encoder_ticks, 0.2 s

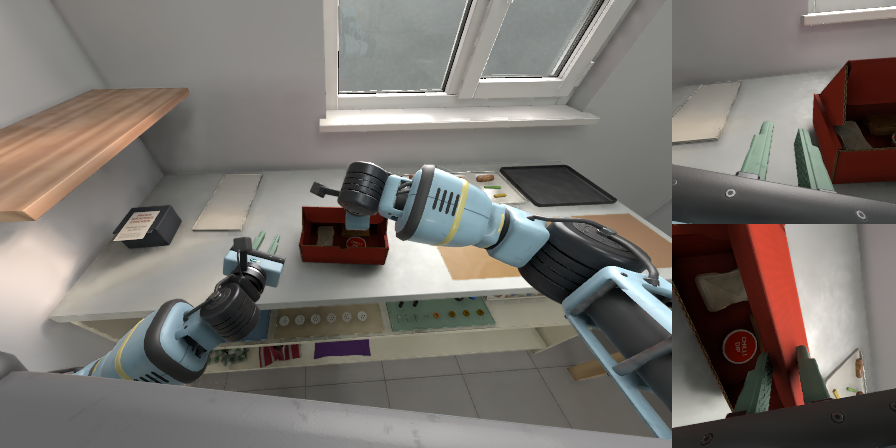R joints 96 14 -80 93 41 -86 -16, 591 -4 156, 60 3 -80, 80 3 60, 26. L joints 37 40 -47 130 -27 -70 50, 504 201 130, 97 4 -25, -3 -96 -29, 24. Torso joints 454. Base. Head 5 46. Camera 165 7 550, 69 6 -72, 9 -100 0
3144,2205,1136,3103,2514,1071,1862,26,2471,2502,1508,3533,1735,1247,2612,24,454,0,0,2048,2104,2572

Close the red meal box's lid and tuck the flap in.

3108,2226,1082,3175,2369,1085,1949,25,2477,2563,1520,3568,1804,1234,2564,35,454,0,0,2048,2103,2570
